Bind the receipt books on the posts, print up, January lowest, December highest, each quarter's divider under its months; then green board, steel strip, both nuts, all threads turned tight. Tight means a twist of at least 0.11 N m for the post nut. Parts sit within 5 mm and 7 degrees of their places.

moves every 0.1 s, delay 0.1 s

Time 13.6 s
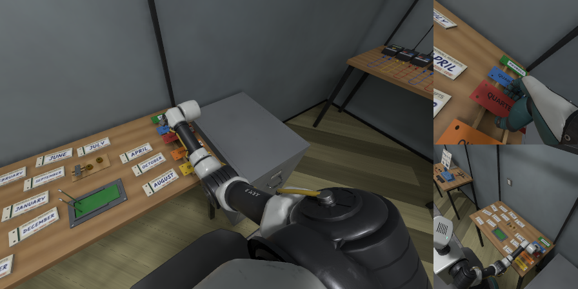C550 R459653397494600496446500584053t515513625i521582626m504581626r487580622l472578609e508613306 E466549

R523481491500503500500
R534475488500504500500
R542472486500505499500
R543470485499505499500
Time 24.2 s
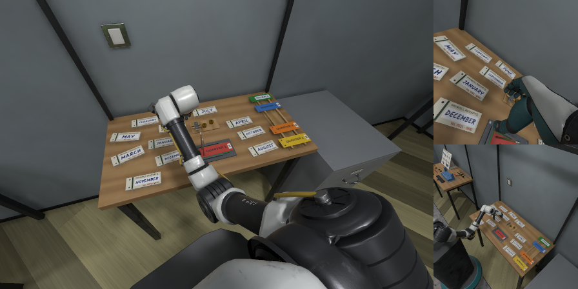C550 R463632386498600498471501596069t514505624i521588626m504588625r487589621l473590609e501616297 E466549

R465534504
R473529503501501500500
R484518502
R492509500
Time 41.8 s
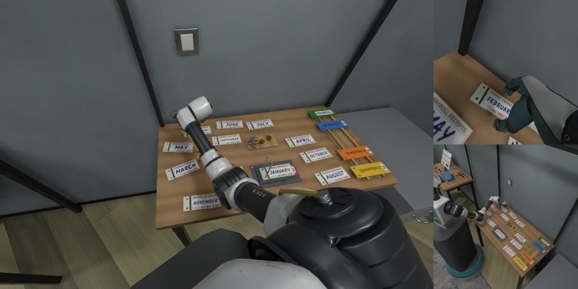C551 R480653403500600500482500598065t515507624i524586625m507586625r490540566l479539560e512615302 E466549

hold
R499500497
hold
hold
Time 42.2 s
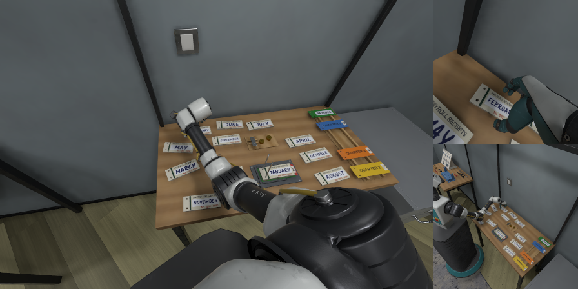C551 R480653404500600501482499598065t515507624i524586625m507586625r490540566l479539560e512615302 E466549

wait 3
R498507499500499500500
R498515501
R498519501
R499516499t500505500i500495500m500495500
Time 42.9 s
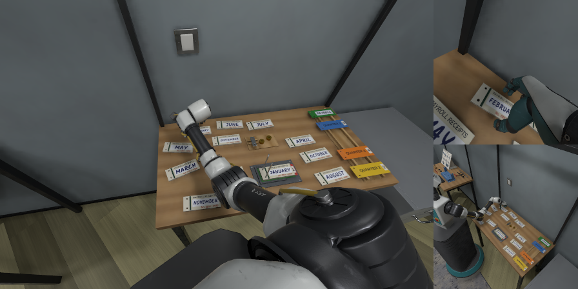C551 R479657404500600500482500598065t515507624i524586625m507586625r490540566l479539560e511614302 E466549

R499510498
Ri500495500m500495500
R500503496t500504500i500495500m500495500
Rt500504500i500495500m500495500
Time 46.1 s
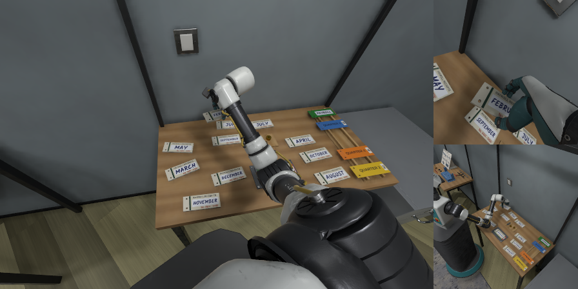C551 R507621394499600500463500593052t514512625i524579626m507579625r490543557l478541552e545613307 E466549

B499500499
B493504494
B481510483
B467517471
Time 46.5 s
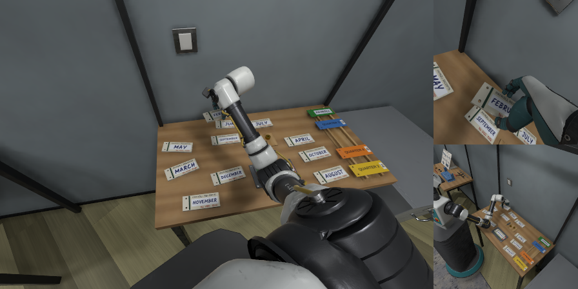C551 R508622393499600499463501593052t514512625i524579626m507579625r490543557l478541552e546613304 E466549

B456522461
B448527455
B447528453
B445529452
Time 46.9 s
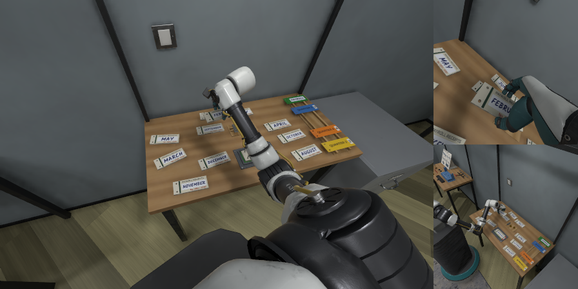C550 R509619397500600501463499593052t514512625i524579626m507579625r490543557l478541552e549614314 E466549

R505511513499500500500 B454524459
B467517470
B482509483
R495504503
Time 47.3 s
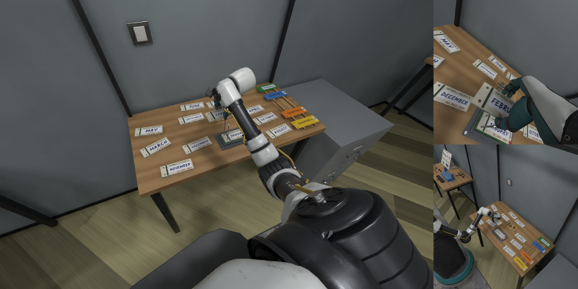C550 R510621401499600501463499593052t514512625i524579626m507579625r490543557l478541552e547613316 E466549

hold
hold
hold
hold
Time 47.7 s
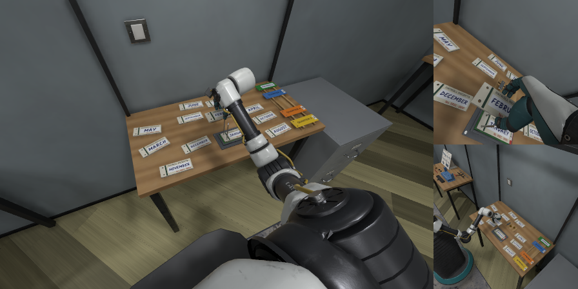C550 R510622399500600500463500593052t514512625i524579626m507579625r490543557l478541552e549613312 E466549

hold
hold
hold
hold
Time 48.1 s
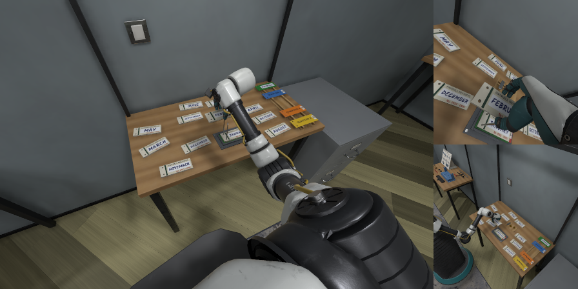C550 R510622400500600500463500593052t514512625i524579626m507579625r490543557l478541552e548613314 E466549

hold
R507503496500499500500
R513507492500498500500
R516512492
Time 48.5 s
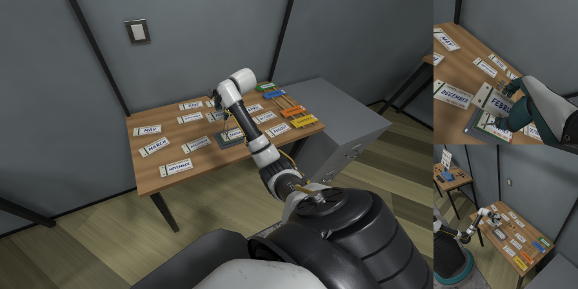C550 R513623398500600500462500592052t514512625i524579626m507579625r490543557l478541552e553613312 E466549

R513514493500499500500
R507513496500499500500
R502510498
R499509499
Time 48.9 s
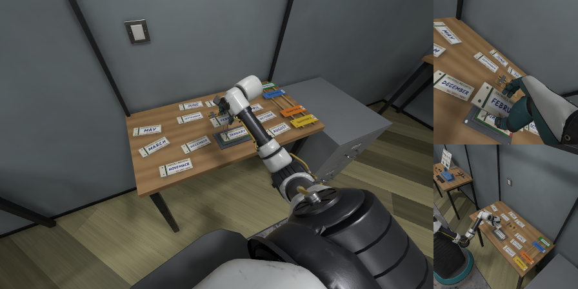C550 R516628397500600500460500592052t514512625i524579626m507579625r490543557l478541552e558614310 E466549

R499508499
R499507498
R500506498
hold
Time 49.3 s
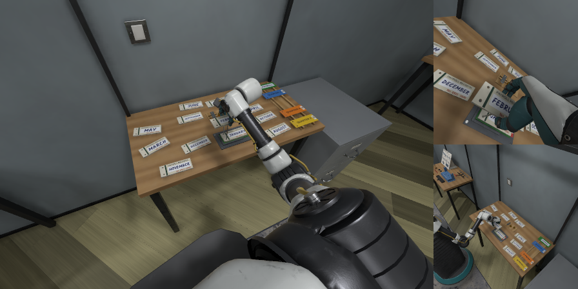C550 R516629397500600500460499592052t514512625i524579626m507579625r490543557l478541552e558614309 E466549

hold
hold
R500496499t501512499i500494499m499495500
R502490500
R510489505i500493499l500501499
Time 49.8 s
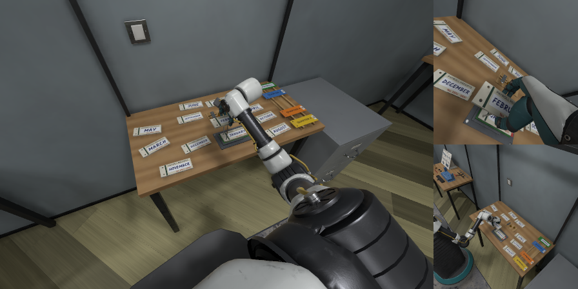C550 R516628397500600500460500592052t514512625i524579625m506579626r490543557l478541552e559613310 E466549

R521492509r500500499
R532497514500501501500
R537499516
R532501514
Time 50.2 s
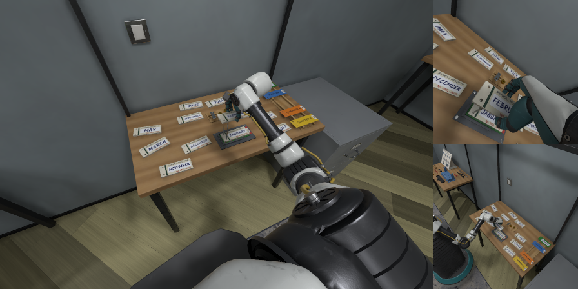C550 R527626402499600500461500592052t514512625i524578625m506579626r490543556l478542551e569606312 E466549

R523500510
R510501504
hold
R500500499
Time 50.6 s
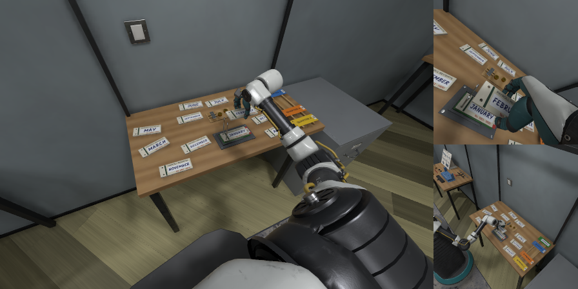C550 R533626405499600500461500592052t514512625i524578625m506579626r490543556l478542551e574603312 E466549

hold
R500500499
hold
R498500498
R494501496501501498500
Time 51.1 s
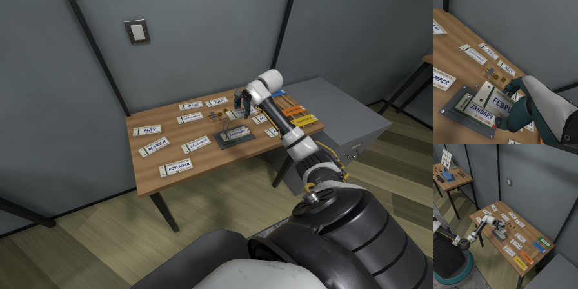C550 R533626405499600500461500592052t514512625i524578625m506579626r490543556l478542551e574603312 E466549

R489502494502501496500
R485503493502500496500
R486502494502500496500
R491504496
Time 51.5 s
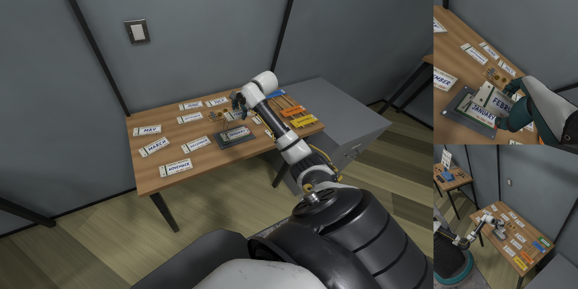C550 R529627404503600502462500592052t514512625i524578625m506579626r490543556l478542551e568607312 E466549

R497505497
R500507498
R500507498
R499505499
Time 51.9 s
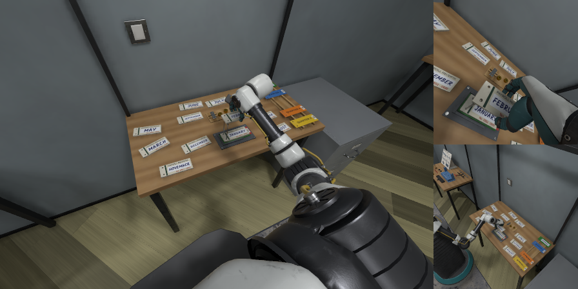C550 R528629403505600503462499592052t514512625i524578625m506579626r490543556l478542551e566609311 E466549

hold
R500500499
hold
hold
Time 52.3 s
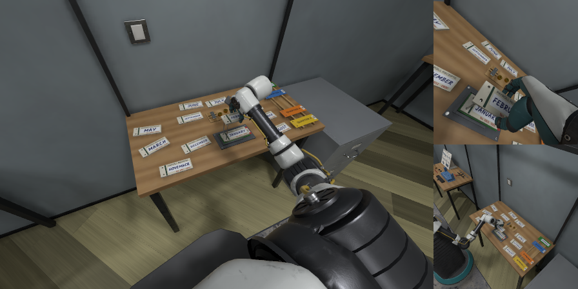C550 R528630403505600502462500592052t514512625i524578625m506579626r490543556l478542551e566609311 E466549

hold
hold
R500500499
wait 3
R500506499t502513499i499494499m500495499
R500510499
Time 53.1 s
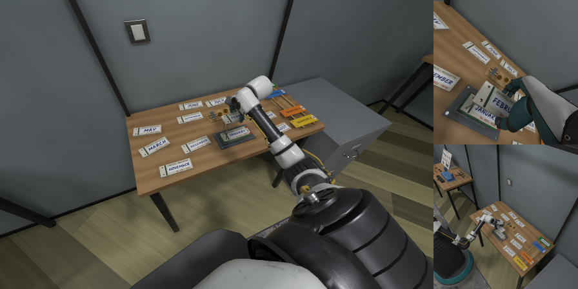C550 R528630403505600503462499592052t514512625i524578625m506579626r490543556l478542551e566609310 E466549

R500509499
R500503499501500499500
hold
hold
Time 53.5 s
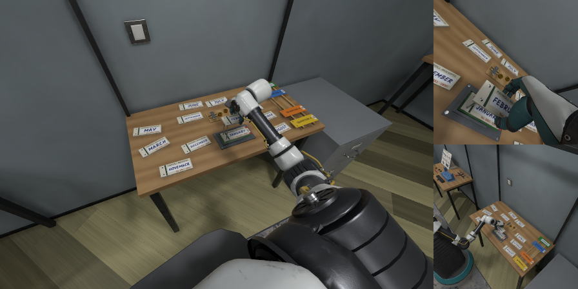C550 R528633403505600503462499592052t515512625i524579625m506579626r490543556l478542551e566610310 E466549

R499508499
R499517499
R499524498500500499500
R499526498
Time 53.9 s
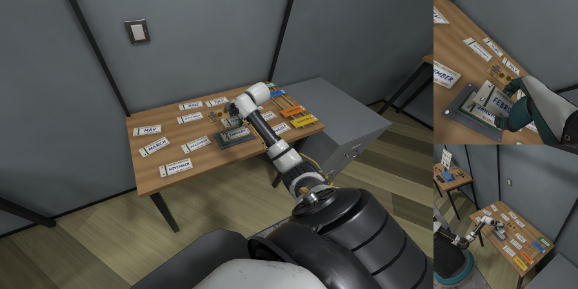C550 R528638403506600503462499592052t515512625i524579625m506579626r490543556l478542551e565612308 E466549

R499526499501499499500
R499527499
R500526499t500512499
R499526498500500499500
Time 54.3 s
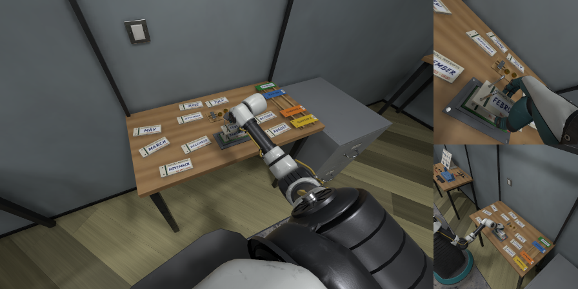C550 R528649403507600504461499592052t515512625i524579625m506579626r490543556l478542551e562616305 E466549

R500522499
R499519499t500509499i499495500m500496499
R500511499t500503500i500498500m500499500
Rt500499500i500501500m500501500
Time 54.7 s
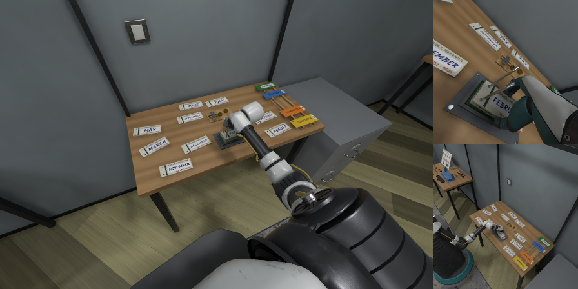C550 R528656403508600503461500592053t515512625i524579625m506579626r490543556l478542551e559618304 E466549

R500501499t500497500i500503500m500503500
Rt500495500i500505500m500505500
Rt500495500i500507500m500507500r500498504l500498503
Rt500498500i500505500m500505500r500499504l501497505
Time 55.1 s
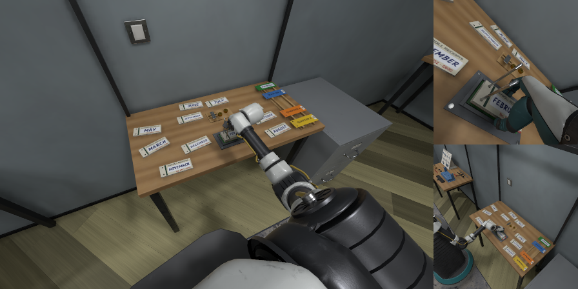C550 R528657403508600504461500592062t515507625i524584625m506584626r490542556l478542551e559618304 E466549

Ri500502500r500498507l500499503
R499493498500499499500l501499505
R498482498r500500504
R496466498500499500500r500500502l501499504
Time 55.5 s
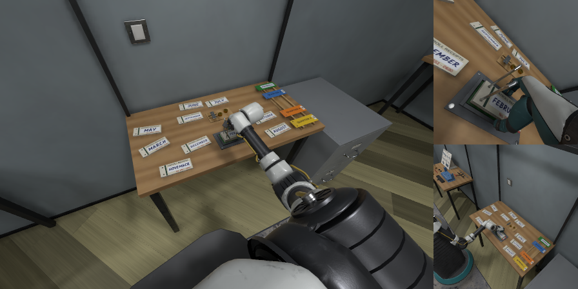C550 R528653403508600504460500592065t515507625i524586625m506587626r490540563l479539557e560617304 E466549

R493454498500498501500r500500502l500500502
R489446497500496501500
R484445496499496501500r500500502
R474455493499496501500r500500501
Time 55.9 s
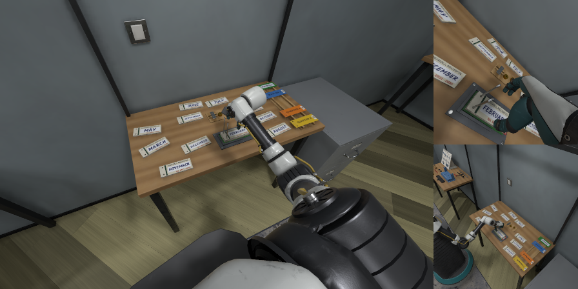C550 R524633402507600504456500590065t515507625i524586625m506587626r490540565l479539559e561612310 E466549

R460469490499496501500
R449485488499496501500
R444495487499496501500
R444504487499497501500
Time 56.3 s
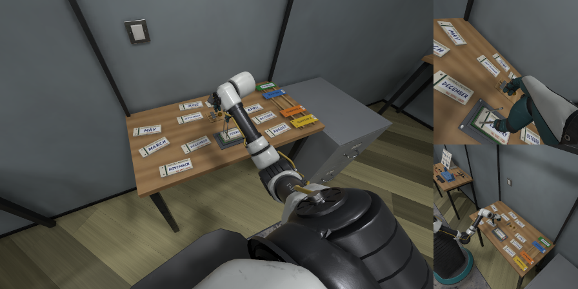C550 R506625399505600503452500588065t515507625i524586625m506587626r490540566l479539559e543615312 E466549

R445510487499497501500
R446515487500496501500
R448519487500496501500
R448522488500496501500
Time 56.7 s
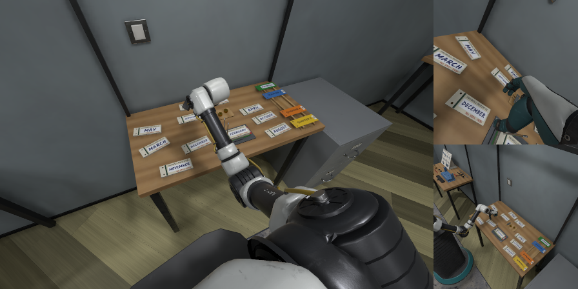C550 R484630394504600502447500585065t515507625i524586625m506587626r490540566l479539559e522618307 E466549

R448523488500497501500
R447523488500497501500
R447522487500497501500
R447522487500496502500
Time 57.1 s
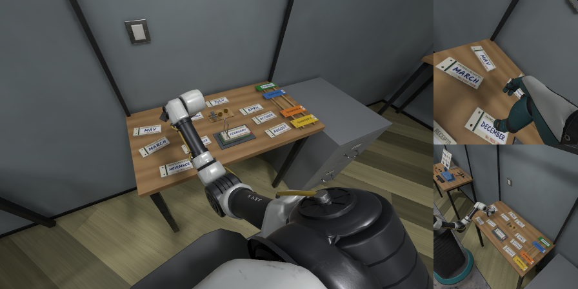C550 R463639390503600501444500583065t515507625i524586625m506587626r490540566l479539559e506617301 E466549

R448522488500496502500
R449523488500496501500
R448523487499497501500
R454522489500497501500
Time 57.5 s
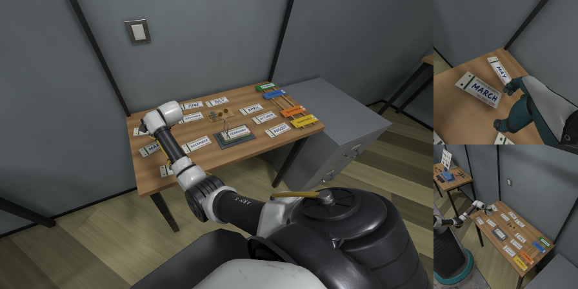C550 R442648386501600500439500579065t515507625i524586625m506587626r490540566l479539559e495612298 E466549

R464520491500498501500
R478516494500498501500
hold
R498502499
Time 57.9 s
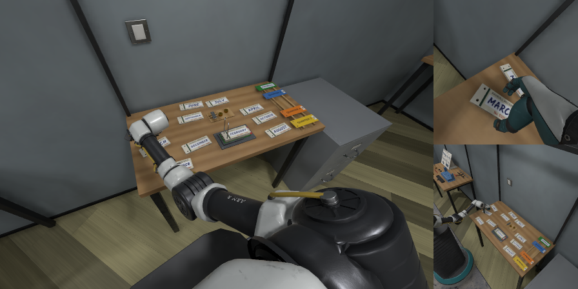C550 R432654384500600500437500578065t515507625i524586625m506587626r490540566l479539559e490608298 E466549

hold
hold
R499507501
R499515502
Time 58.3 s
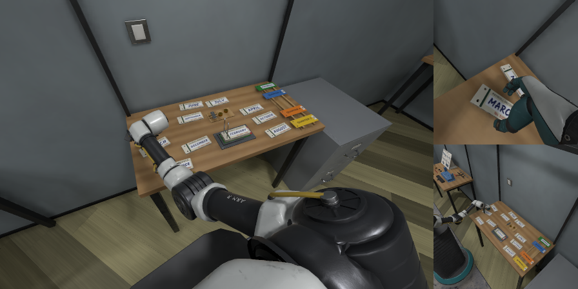C550 R431655384500600500437500578065t515507625i524586625m506587626r490540566l479539559e490608299 E466549

R499519502
R500516500t500505500i500495500m500495500
R500510499t500510500
R500505499i500495500m500495500
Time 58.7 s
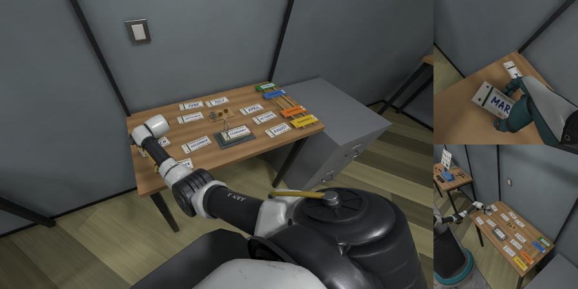C550 R431661385499600500437499578057t515511625i524583625m506584626r490540566l479539559e490607300 E466549

Rt500504500i500495500m500495500
Rt500498500i500499500m500495500
Rt501499500m500498500
Rt501504500i499498500r500500499
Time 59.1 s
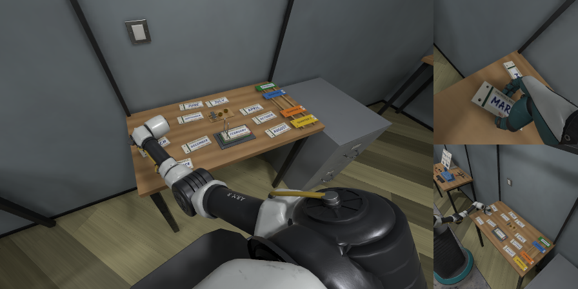C550 R431661385499600501437499578055t515512625i524581625m506581626r490540566l479539559e490607300 E466549

Rt501510499i499496500m500497499r500500497l500500497
Rt501509499m500498499l501500497
R500500498t501509499m500496499r500500497
R500495498i500495499r500500497l501501498
R500488499
